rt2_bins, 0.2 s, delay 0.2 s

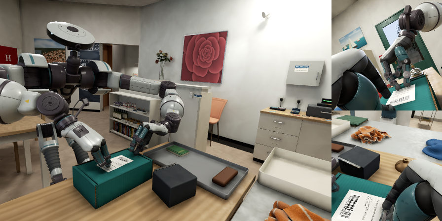R 737 -138 920, 0 42 -91, 100 0 0, 0, tips 19 43 153, 24 73 155, 9 54 93. L 740 1 929, 2 -71 -71, -22 69 -69, 5, tips 21 -40 153, 24 -76 155, 8 -54 93. Camera 1272 -435 1238, -64 74 -20, 74 67 7

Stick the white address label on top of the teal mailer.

0 127 143 128 128 128 128 249 129 128 127 128 128 128 128 128 128 128 128 127 128 128 128 243 128 128 128 128 128 128 128 128 128
